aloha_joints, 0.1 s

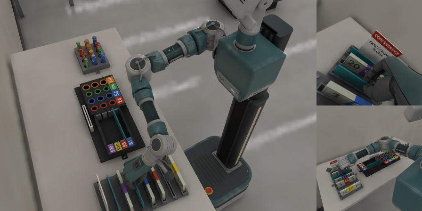R joints 84 5 -97 84 -137 83 -87, 597 128 67, 6 -2 -100, 99 -14 6, 0, tips 15 38 124, 24 53 125, 7 53 125, -10 40 61, -21 39 55. Torso joints 691. Base. Camera 784 588 1179, -32 -52 -79, -86 51 1
[1.462, 0.091, -1.688, 1.465, -2.384, 1.446, -1.520, 0.00, 0.015, 0.038, 0.124, 0.024, 0.053, 0.125, 0.007, 0.053, 0.125, -0.010, 0.040, 0.061, -0.021, 0.039, 0.055, 0.691, 0.000, 0.000, 0.000]

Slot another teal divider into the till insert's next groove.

[1.512, 0.156, -1.659, 1.548, -2.341, 1.482, -1.536, 0.00, 0.017, 0.050, 0.119, 0.023, 0.047, 0.123, 0.006, 0.046, 0.122, -0.010, 0.040, 0.058, -0.021, 0.039, 0.053, 0.691, 0.000, 0.000, 0.000]
